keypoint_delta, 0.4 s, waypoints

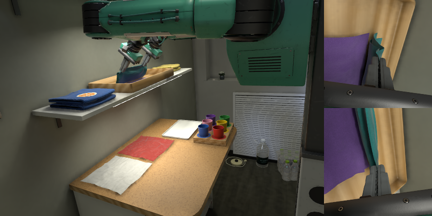R -116 117 1272, -56 77 30, -67 -64 37, 2. L -211 118 1106, -56 77 31, -67 -64 37, 2. Base. Camera 601, -3 30 95, 100 10 0

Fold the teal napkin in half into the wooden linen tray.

R474473514499498501505505498 L473472514507505497501499501 B500500500
